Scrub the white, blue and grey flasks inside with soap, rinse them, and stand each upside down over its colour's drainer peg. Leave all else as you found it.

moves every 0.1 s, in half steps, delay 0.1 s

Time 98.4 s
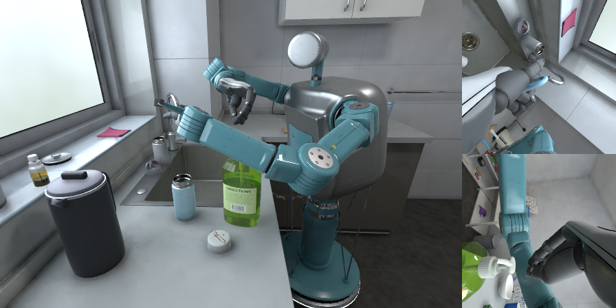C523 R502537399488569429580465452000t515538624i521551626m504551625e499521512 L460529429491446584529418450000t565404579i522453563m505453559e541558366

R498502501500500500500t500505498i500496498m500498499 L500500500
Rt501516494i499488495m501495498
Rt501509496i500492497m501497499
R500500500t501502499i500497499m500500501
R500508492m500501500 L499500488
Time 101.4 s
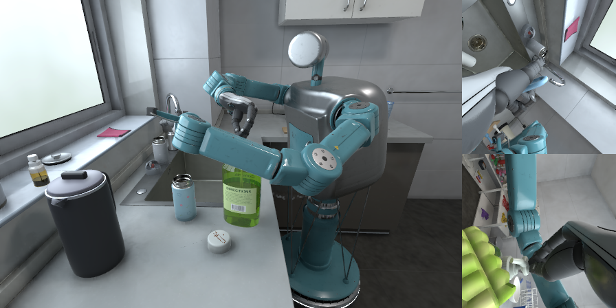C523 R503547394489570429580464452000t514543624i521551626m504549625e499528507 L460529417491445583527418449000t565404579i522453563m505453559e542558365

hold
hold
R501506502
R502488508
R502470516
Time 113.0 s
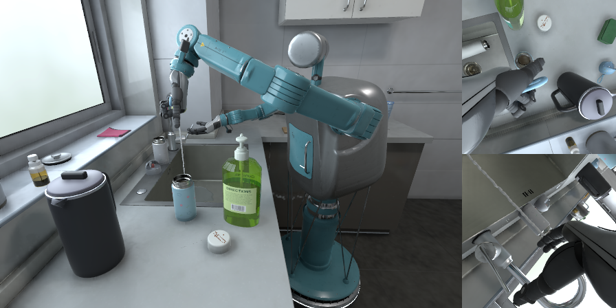C523 R448582538405504531470516406085t515496625i521597626m504596626e543578601 L443532397419538455461408491000t565404579i522453562m505454558e528517391

R493494438566488498500
R492488442566488498500
R489482445566490500500
R486480448566492500500
R482478451568494500500
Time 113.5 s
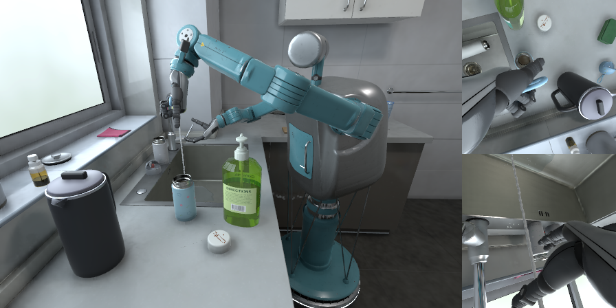C523 R445580520402487517478572435094t515492624i521602626m504601626e524580589 L443532397419538455461408491000t565404579i522453562m505454558e528517391

R480474451568494500500
R479472454566496498500
R476470457566498500500
R474470459566498500500
R470472460566498500500
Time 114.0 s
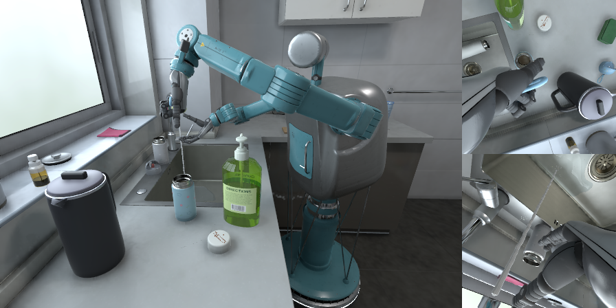C523 R440573507402480502480597489094t515492624i521602626m504601626e506576571 L443532397419538455461408491000t565404579i522453562m505454558e528517391

R469474463566500500500
R468476465566500500500
R465478470566500500500
R463484477566500500500
R460492484566502500500
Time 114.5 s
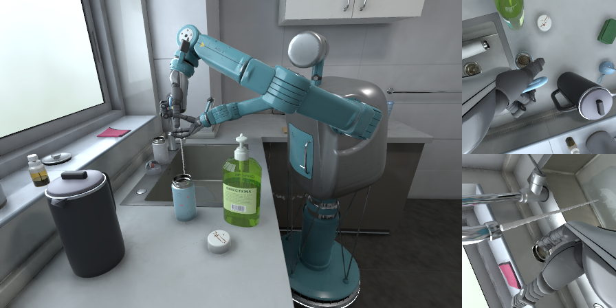C523 R431566497402483490480586547094t515492624i521602626m504601626e496566554 L443532397419538455461408491000t565404579i522453562m505454558e528517391

R458500489566502500500
R453510496567502502500
R454520504566502500500
R453530511565500501500
R454536515558500501500
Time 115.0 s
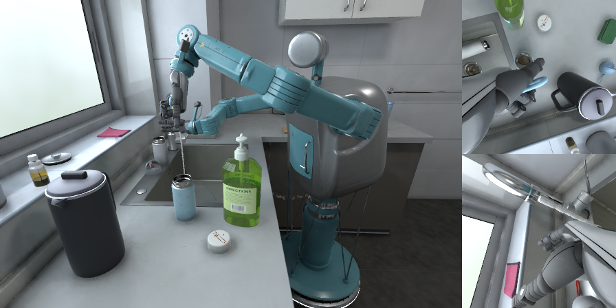C523 R419568495402490483481542589094t515492624i521602626m504601626e492559545 L443532397419538455461408491000t565404579i522453562m505454558e528517391

R464536512546500500500
R475530509533500499500
R487518506518500499500
hold
hold
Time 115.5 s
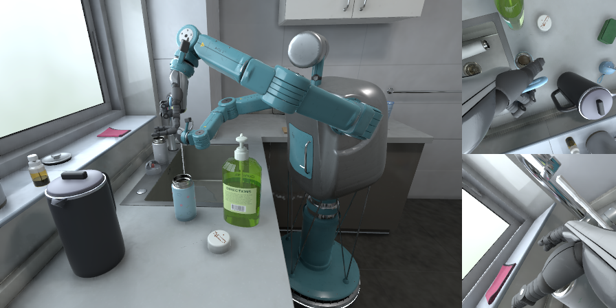C523 R411575497402497481481505598094t515492624i521602626m504601626e492560542 L443532397419538455461408491000t565404579i522453562m505454558e528517391

hold
hold
hold
hold
R498524501t500504500i500499500m500497500
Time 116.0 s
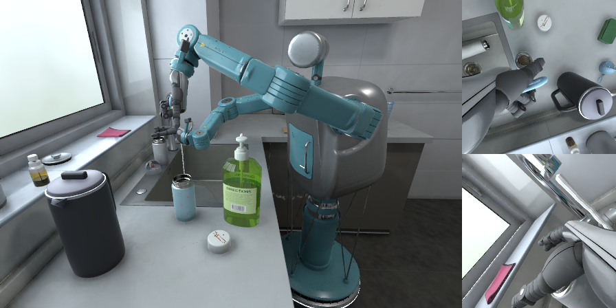C523 R411576497402497481481505598094t515492624i521602626m504601626e492560542 L443532397419538455461408491000t565404579i522453562m505454558e528517391

R496550499t500505500i500498500m500496500
R494572500i500498500
R494582500t500504500m500496500
R491580498t500505500m500496500
R487568497t500505500i501506498m500496499
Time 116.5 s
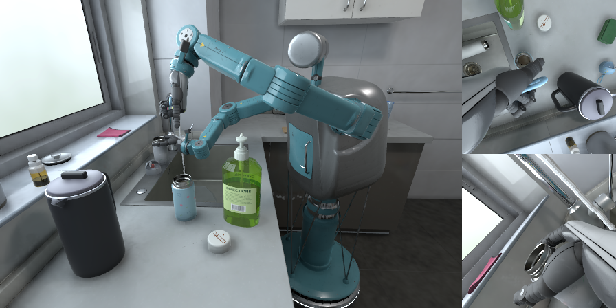C523 R410589497402497481481505598083t515498624i521595627m504597626e494567538 L443532397419538455461408491000t565404579i522453562m505454558e528517391

R481548497t500505500i501509498m500496500
R476532496t500504500m500495500
R484516496t500504500m500495500
Rt500504500m500495500
R500500500t500504500m500495500
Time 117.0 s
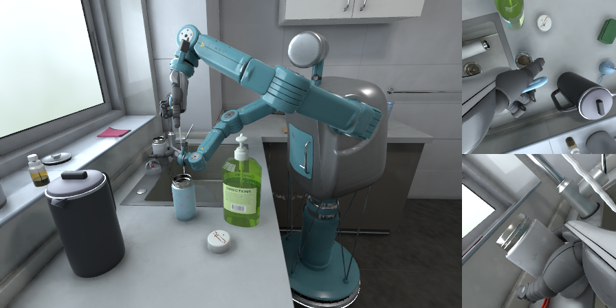C523 R405601496402497481481505598076t515505624i521602626m504590625e497574529 L443532397419538455461408491000t565404579i522453562m505454558e528517391

Rt500504500m500495500
Rt500504500m500495500
R500500500t500504500m500495500
Rt500504500m500495500
Rm500495500
